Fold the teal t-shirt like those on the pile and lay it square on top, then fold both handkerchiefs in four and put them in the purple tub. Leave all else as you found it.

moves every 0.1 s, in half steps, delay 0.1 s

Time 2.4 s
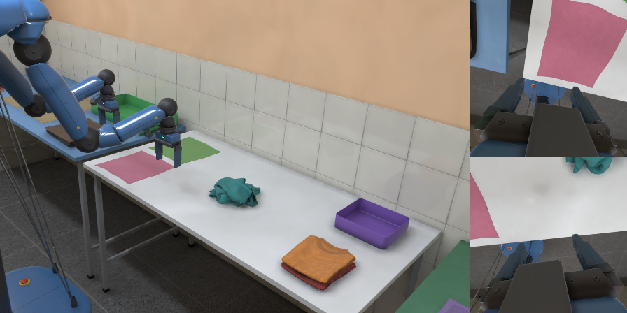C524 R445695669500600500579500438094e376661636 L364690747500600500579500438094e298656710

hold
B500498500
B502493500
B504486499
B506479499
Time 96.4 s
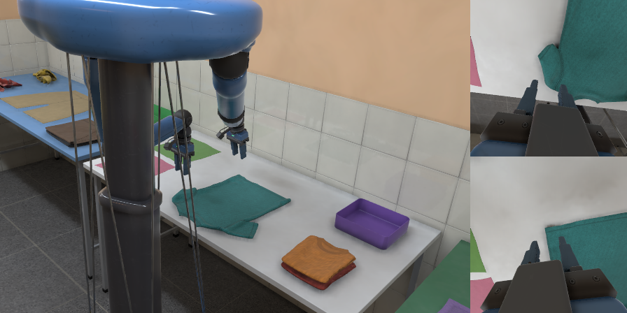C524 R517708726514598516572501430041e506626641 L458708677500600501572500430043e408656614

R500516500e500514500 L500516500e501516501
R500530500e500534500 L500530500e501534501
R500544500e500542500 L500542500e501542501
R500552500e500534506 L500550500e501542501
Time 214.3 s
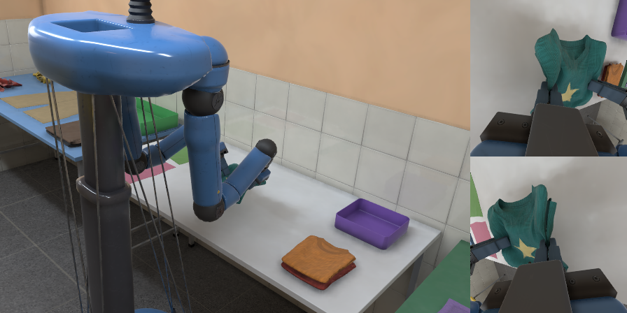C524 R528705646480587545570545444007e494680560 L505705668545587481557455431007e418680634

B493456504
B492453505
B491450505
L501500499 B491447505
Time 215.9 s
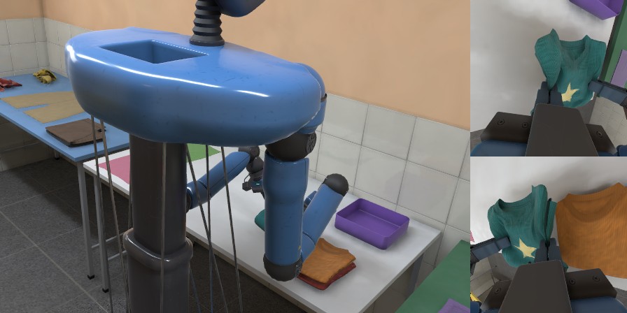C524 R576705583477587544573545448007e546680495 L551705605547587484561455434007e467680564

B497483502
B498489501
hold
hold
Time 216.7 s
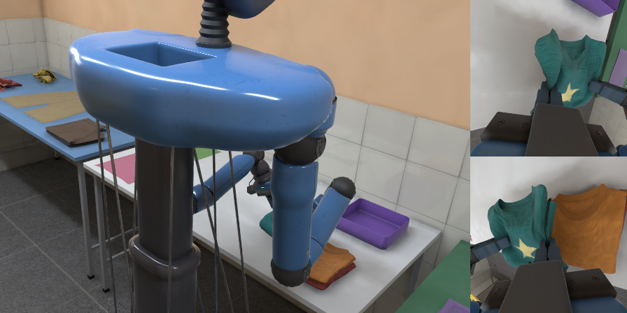C524 R580705578477587544573545449007e551680489 L555705599547587484561455435007e472680558

hold
hold
hold
hold
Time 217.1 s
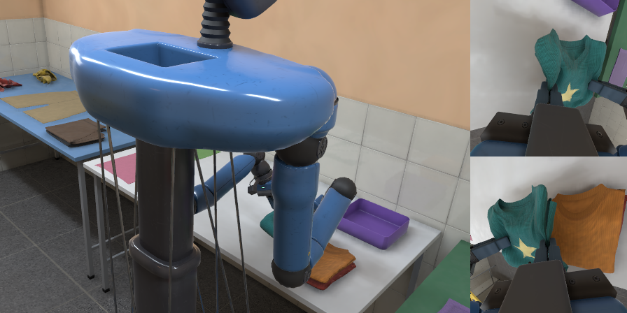C524 R580705578477587544573545449007e551680489 L555705599547587484561455435007e472680557

hold
hold
R506500495 L506500495
R512500489 L512500489
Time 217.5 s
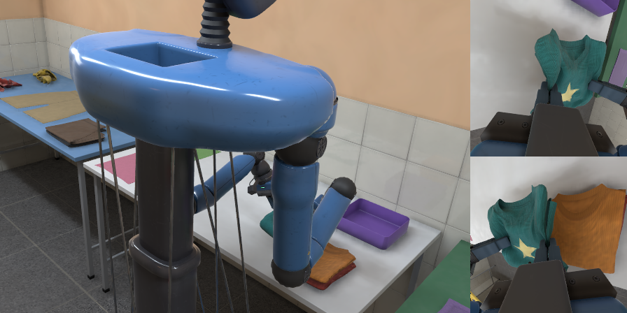C524 R580705578477587544573545449007e551680489 L556705599547587484561455435007e472680557

R516500482 L516500482
R521500478 L521500478
R528502472 L528502472499500501500
R533506468499500501500 L533504468
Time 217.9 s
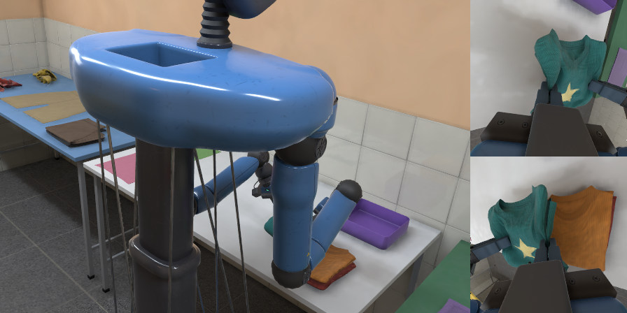C524 R584705574477587544573545449007e551680488 L560705595546587484561455435007e472680557

R534508466 L536506468
R536510468497498500500 L536508468
R534514466 L533512468499500501500
R533516468496500501500 L530516468496500504500
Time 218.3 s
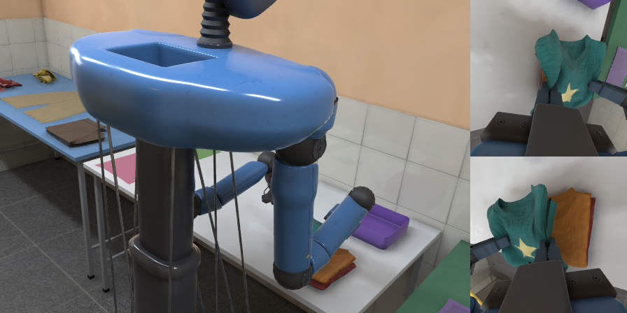C524 R592707566476587543573545449007e552680487 L568707587546587484562456435007e475679557

R528524472494500505500 L527524470493500504500
R525530474494500505500 L525530474493500504500
R519530480493500504500 L519530480494500505500
R514526485494500503500 L514526485496500504500
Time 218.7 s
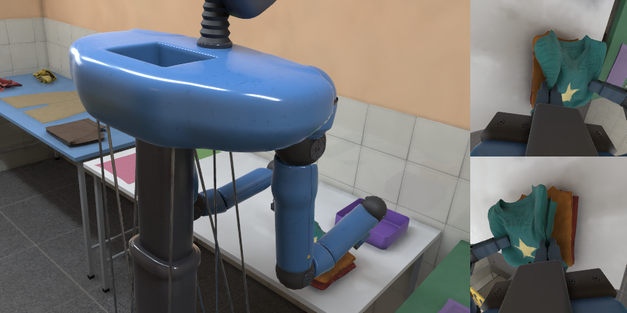C524 R598713560473588539571545447007e554680487 L574713581542588480563455437007e478679558

R509522489497500503500 L509520489497500503500
R506514492497500503500 L506514492
R504506496 L502506496497500500500
hold
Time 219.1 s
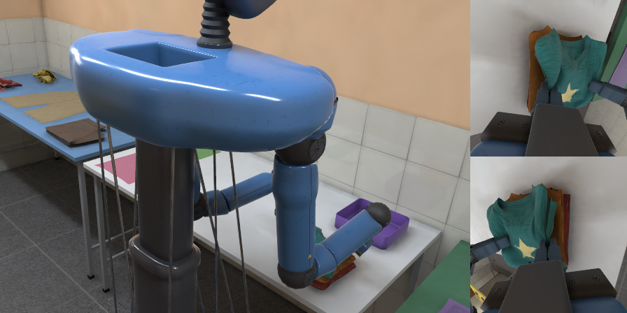C524 R600717558471588537570545445007e555679487 L576717579541589478564455438007e480678558

hold
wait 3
R497500500 L499500501
hold
hold
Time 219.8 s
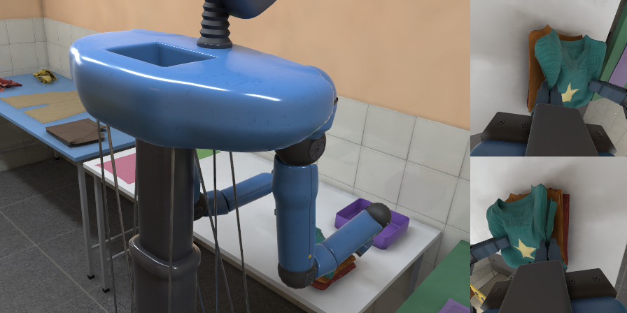C524 R600718558472589537570545445007e555679487 L576717579541588477564455438007e480678558

hold
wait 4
R499506501 L497506500499500501500
R496512501499500501500 L496512501
R496514501497500503500 L496514501497500503500
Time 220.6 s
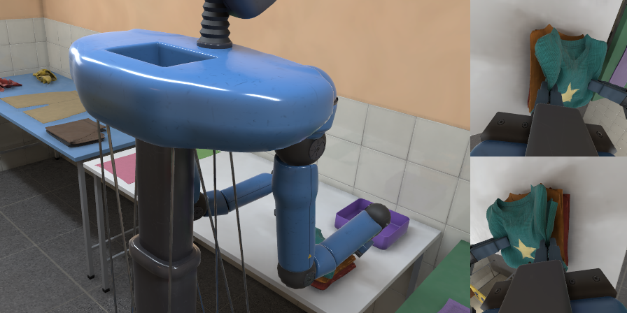C524 R600719558471589537570545445007e555679487 L575719579540589477564455438007e480678559

R497514503497500503500 L496514501498500504500
R497516500496500504500 L497516500497500506500
R497516497494500503500 L499516499494500505500
R499516499493500504500 L499514499494500505500
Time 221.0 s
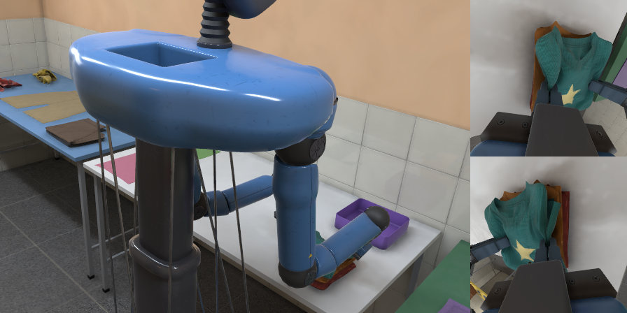C524 R599722558469589534569545444007e556679488 L574722579537589475566455439007e481678559

R497514500493500504500 L496514498495500507500
R497512500494500503500 L499514499497500506500
R499510499496500501500 L499512499498500504500
hold
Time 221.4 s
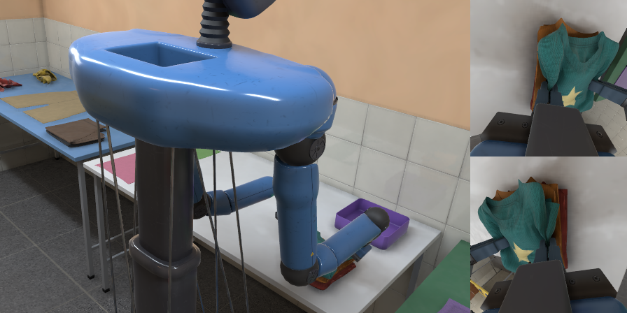C524 R599724558468590530568544442007e557679490 L574724579534590472567456441007e483678560

R497508500499500501500
L499510499
hold
hold
hold
hold
R499508499
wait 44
R499506499493500495505 L497506500504500507510
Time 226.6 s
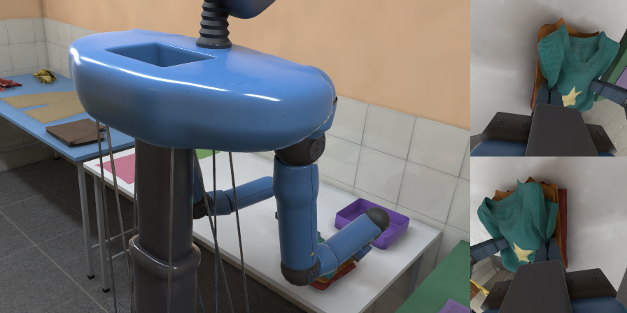C524 R599724558467590530568544441007e557679490 L574724579534590472568456441007e483678560

R497502497489500491500 L497504500508498512505
R499500496489500491500 L497504500509498513500
R502500496489500491510 L496502501509500513510
R503498497489498488500 L497498503509502513500
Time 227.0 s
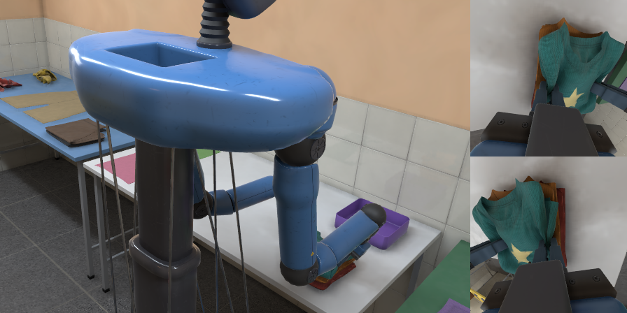C524 R599724557471593525570538439012e557679490 L574724579528593476571463440017e485677560

R503498497489498488506 L497498503508500512506
R503500494491500490500 L493500504509500510500
R506500495492500488508 L493500507511500512518
R506500495489500488500 L493500507511500512500
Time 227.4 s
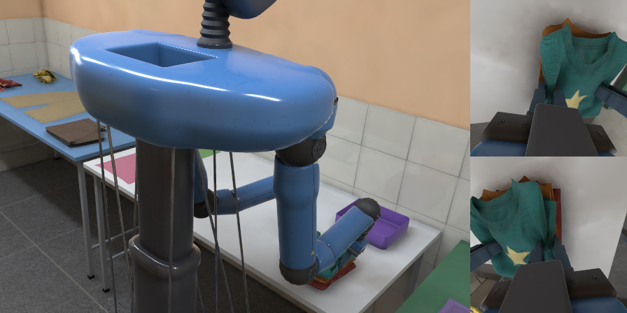C524 R600724557478596518573528437023e556679491 L573724580521596481573472438017e488677560

R507498493491500490509 L493500507509500510509
R509498492491500490500 L491498508509500510500
R509498492491500490500 L491498508509500510500
R506498495
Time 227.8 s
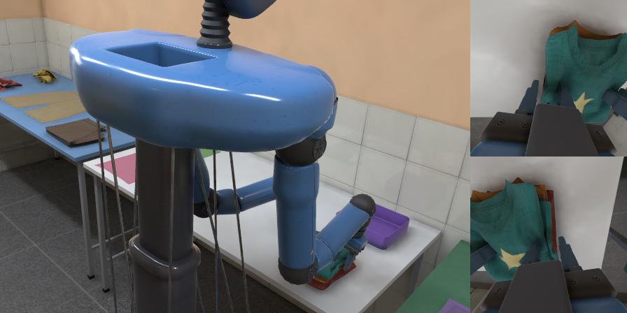C524 R601724555488599510575516435040e556679491 L571724582511599490575485436040e490676560

R503500497
hold
hold
hold
hold
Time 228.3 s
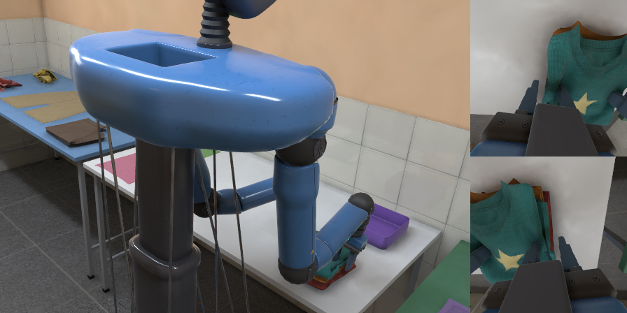C524 R602723554490599508575512435040e556679491 L570724582509599492575488435040e491676560

R507498493499500496500 L491498508503502503500
R518496487497500494500 L484494515
R523486484500500492500 L481484520506500500500
R525474486502500490500 L480474523510500499500
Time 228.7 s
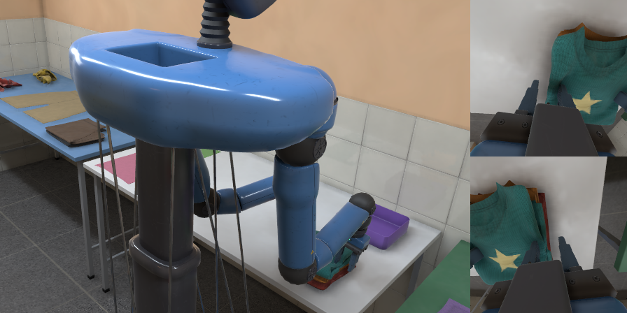C524 R604723553492599507575510435040e556679491 L569723584508599493575490435040e490676560

R522464491505500490500 L488464519511500498500
R517456498508500490500 L496456517512500495500
R517454504509500489500 L505454517512500492500
R517456509511500488500 L508456517513500491500
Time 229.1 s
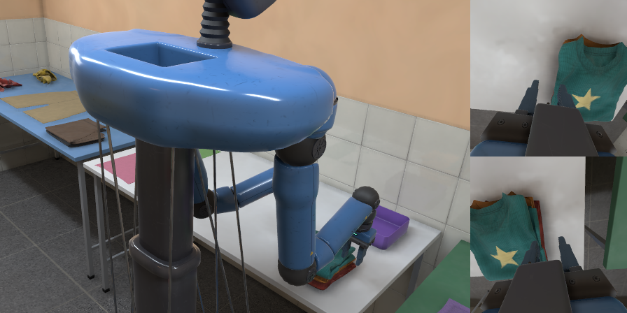C524 R609716551500599511576507435040e555679490 L566715588510599501575493434040e488677560

R519456515512500489500 L512458519513500491500
R520458517512500489500 L514458522512500489500
R522460521512500489500 L517458525512500489500
R520462522512500489500 L519462524510500491500
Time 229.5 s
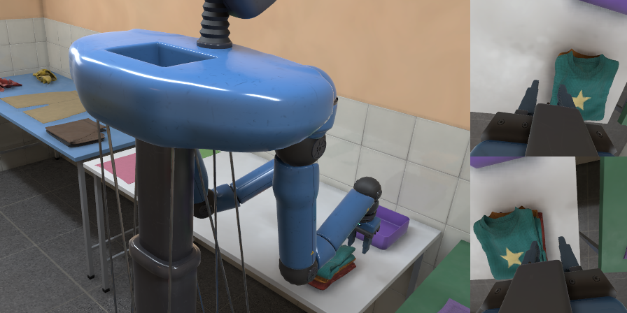C524 R614705554509597520577506436040e556679491 L569705594519598511574494433040e488676560

R516470518509500492500 L516470521509500492500
R512478513507500496500 L511480515507500493500
R507488507 L507488507
R503496503501500499500
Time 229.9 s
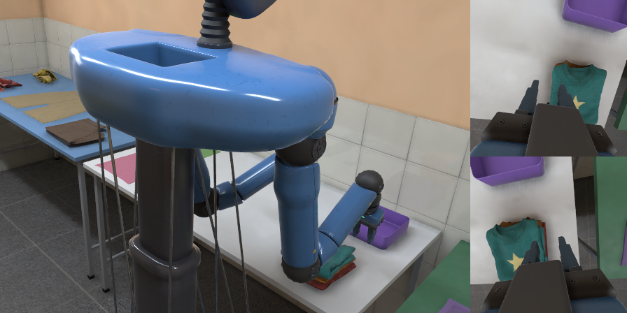C524 R617699558514595527577507436040e558679492 L572699597524595517574494433040e490676561

L500500500
hold
B500501500
B500503500
R497500500 B500506500
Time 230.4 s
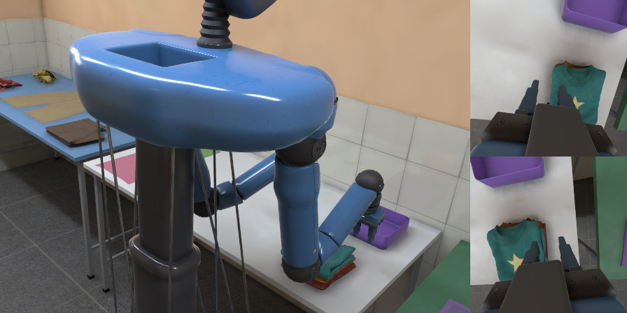C524 R617699558514595527577506436040e558678493 L572699598524595518574494433040e490676561

B500510500
B500514500
B499518500
B499522499
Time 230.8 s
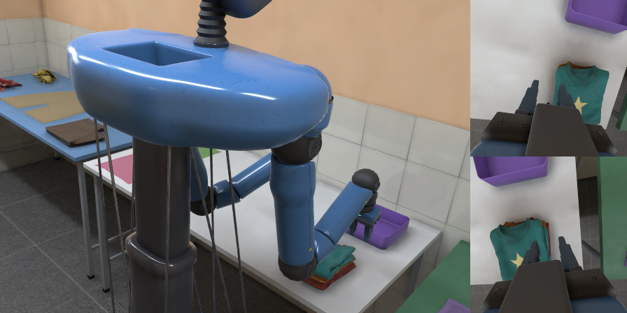C524 R614699561514595527577507436040e555679495 L569699600524595518574494433040e487676564

B499527499
B499530499
B499533500
B499537500
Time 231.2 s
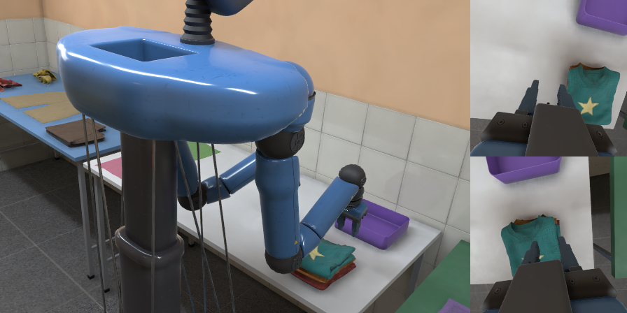C524 R605699568514595527577507436040e546679502 L560699607524595518574494433040e478676571

B499541499
B499543499
B498546499
B498550499
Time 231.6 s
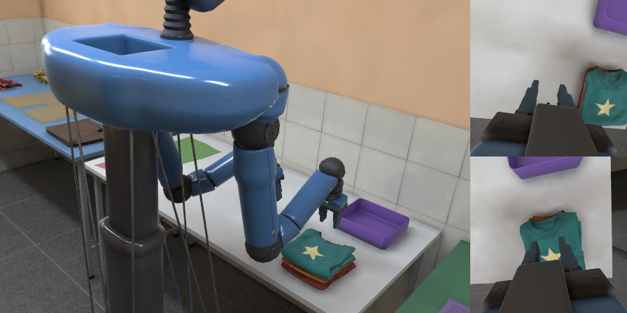C524 R592699579514595527577506436040e532679513 L547699618524595517574494433040e465676582

B498552499
B499554499
B498556499
B498559499
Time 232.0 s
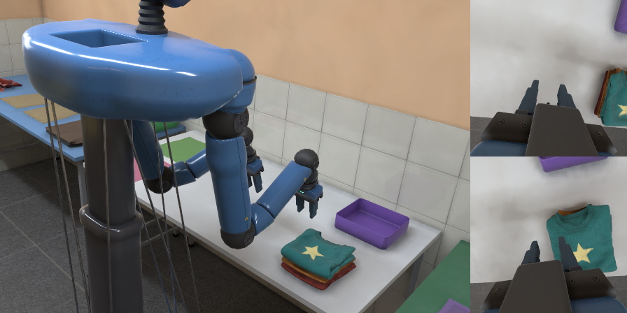C524 R574699593514595527576506436040e514679527 L529699632524595517573494432040e447676596

B498561499
B498562498
B498563498
B498565499
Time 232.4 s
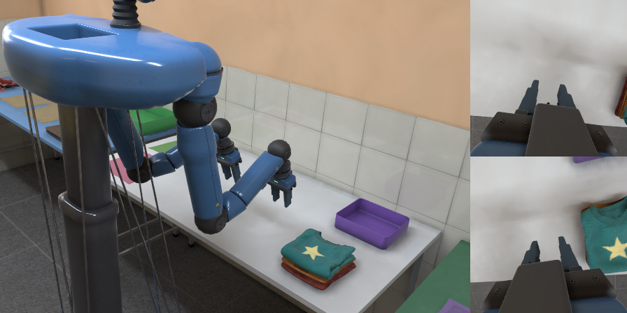C524 R553699609515595527576506435040e493679544 L509699649524595517573494432040e426676613

B498566499
B498566499
B498566499
B498566499
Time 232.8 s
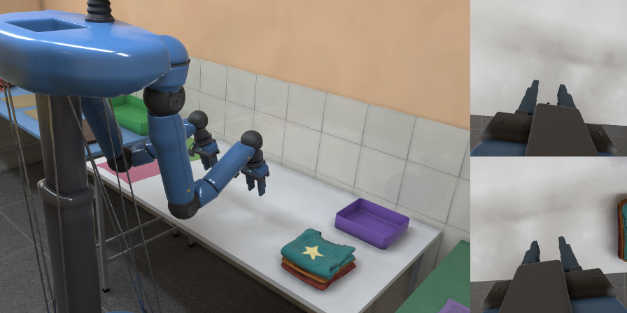C524 R531699628515595527576506435040e471679563 L487699668524595517573494432040e404676632

B498566498
B498565498
B498564499
B498564499
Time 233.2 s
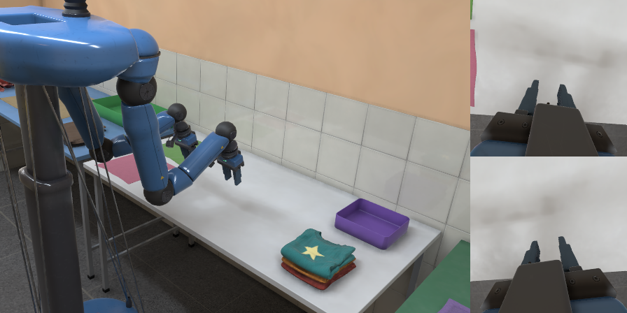C524 R509699646515595526576506435040e448679581 L465699686524595517573494431040e382676651

B498563499
B498562499
B498559499
B498557499
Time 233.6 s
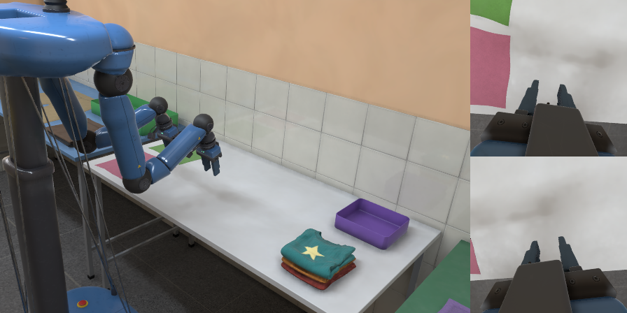C524 R487699664515595526575506435040e427679599 L443699704524595517572494431040e361676669

B499555499
B499553499
B498550499
B498547499
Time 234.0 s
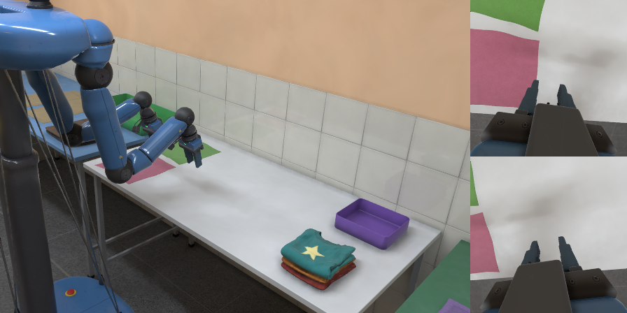C524 R469699680515595526575506434040e408679615 L425699720525595517572494431040e342676685

B499545499
B499542499
B499538499
B499534499
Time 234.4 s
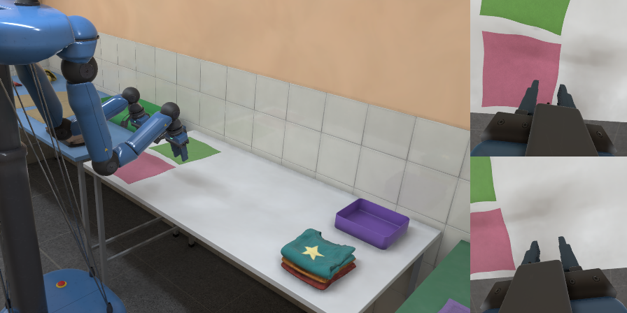C524 R453699692515595526575506434040e393679628 L410699733525595517572494431040e327676699

B499530499
B499527500
B499524500
R501500499 B499520500
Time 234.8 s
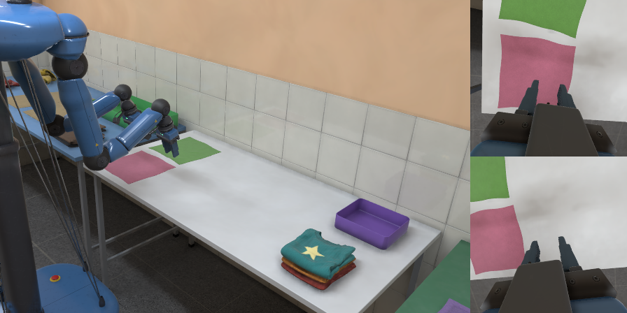C524 R443699701515595526575506434040e382679637 L399699742525595517572494431040e316676708

B499515499
B500511500
B500507500
hold
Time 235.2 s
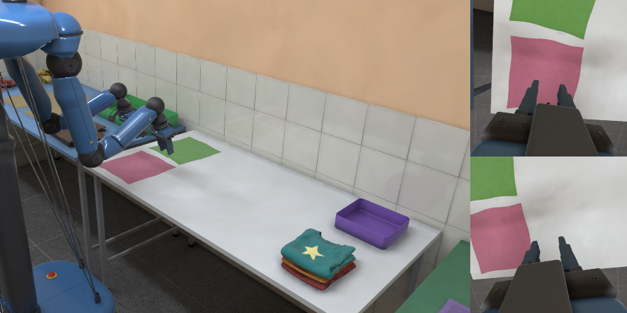C524 R437699706515595526575506434040e376679642 L394699747525595517572493431040e311676712

hold
R494500511499492499500 L494500511501506501500
R487502528497484497497 L486502526504514504500
R478504544493476495500 L478504541504524507500
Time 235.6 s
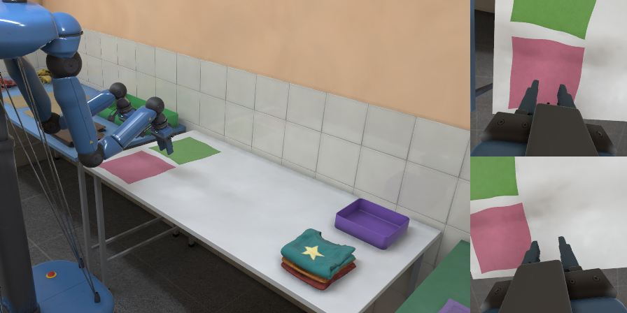C524 R437699707515595526576506436040e376678642 L393699748525596517570494429040e310676713

R472506555492470494500 L475506553505530509497
R473508559490468492500 L474508555505532509500
R474508555492468494500 L476510551505532509500
R478510550492468494500 L479510548507532510497
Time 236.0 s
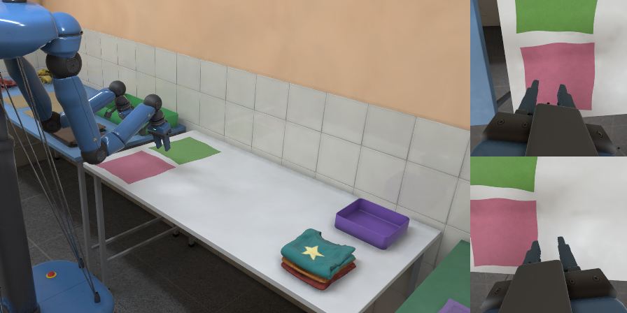C524 R432700718514596523588498453037e378677648 L388700758522596515554501416039e310676716

R481512547492466494500 L481512547508532509500
R483512547492466494500 L482512543507532507500
R486514545493466493497 L484514542505532509500
R489516542493468493500 L488516540507530510500
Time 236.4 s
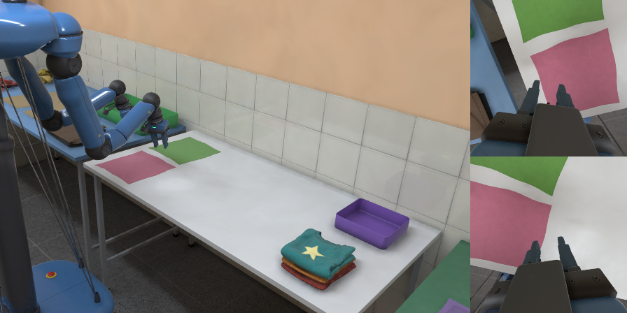C524 R427703729513597520597492477037e379675655 L384703769519597514531508405036e310675720

R492516536492468494500 L494516538508530509496
R497516532492466494500 L497516532508532509500
R501516528492466494500 L501516528505532509500
R507518523492468494500 L506518524504532510500
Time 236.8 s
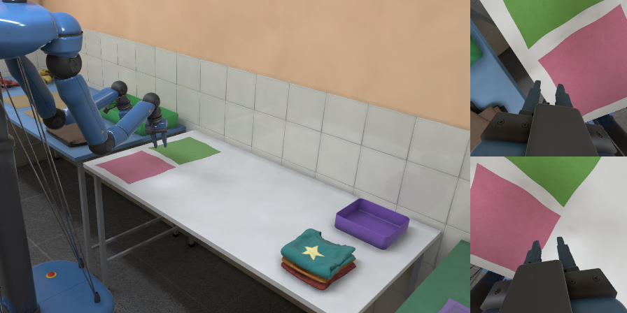C524 R426707738513598518599486504034e380673661 L382707777516598515507514401032e311674723

R512518522492468497496 L510518520504532510500
R512520519492468500500 L512520516500532508500
R512522516491468502495 L512522516497532508497
R511526515490466504500 L512526516495532510500
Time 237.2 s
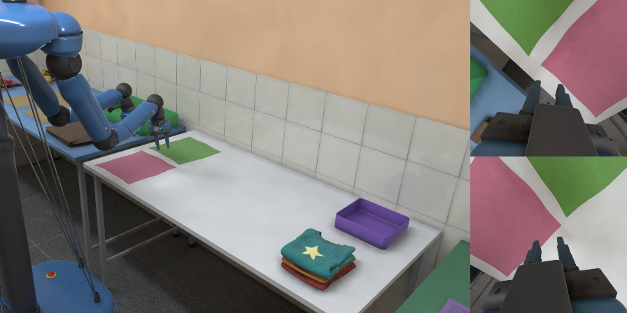C524 R428711743512598514594485529034e383671666 L384711782512598513481515403032e315672727

R511526515488466505500 L512528513495532510500
R513528515488468505500 L512528513494534508500
R513530515491468505497 L512530513492534510497
R514532512491468505500 L512532513494532511500
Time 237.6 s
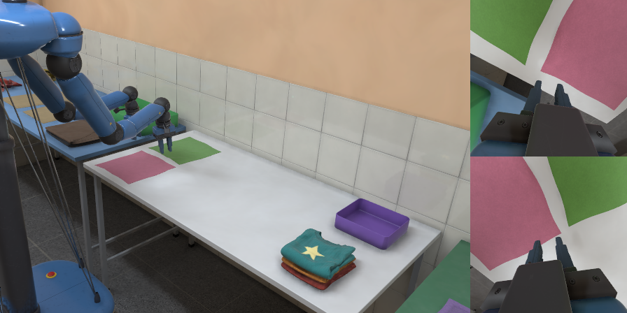C524 R430717746505600508584492553029e388666673 L386717785508600506456509411029e320668732

R512534511490468504500 L511532512495530510500
R510528508491474502500 L510528508495526507500
R505518506494482503500 L508520506498518504500
R503508503 L503508503500510503500
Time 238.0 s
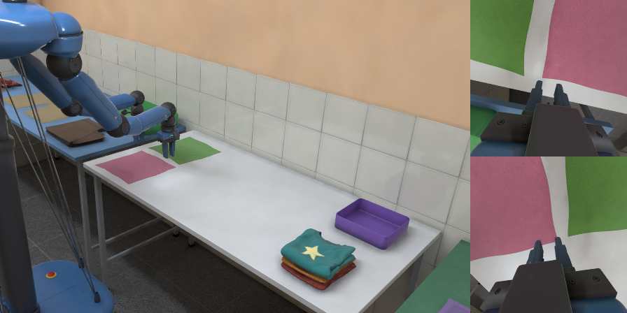C524 R433725749501600501570499572026e392661679 L389725788501600500436501423026e326663737

R500500500500498500500
hold
hold
R506510495 L505510493
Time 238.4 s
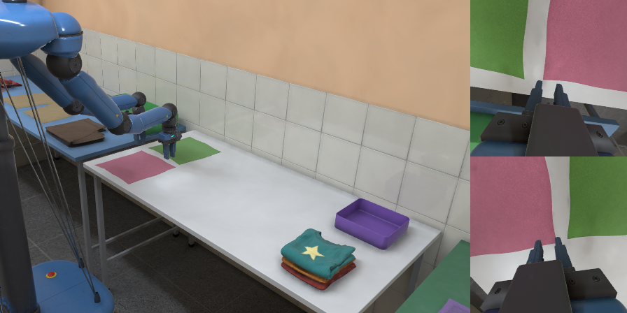C524 R433726749500600500567500575026e393659680 L389726788500600500433500426026e327661738

R510520491 L509520486499498499500
R509526489 L509524486
R508528490 L506526489
R503528494 L503528494
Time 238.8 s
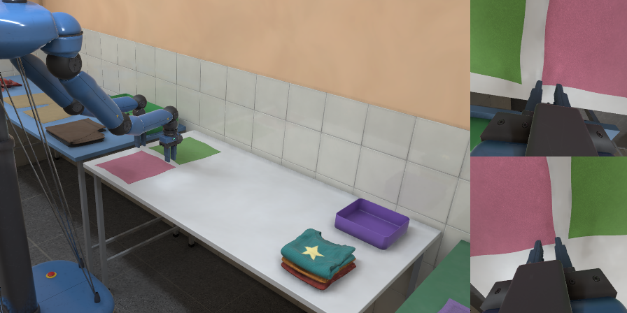C524 R435729747500600500567500574026e394659680 L391729786500600500434500425026e328661737

R501526499 L500528497
R500522500 L500522500
R500516500 L500516500
R500508500
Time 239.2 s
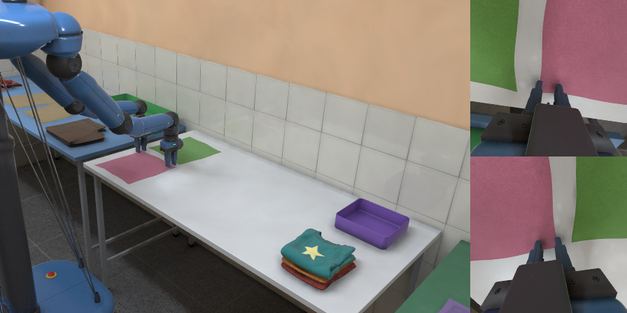C524 R435735747500600500567500574026e394659680 L391735785500600500434500425026e329661738

R500502500
L499500499
hold
hold
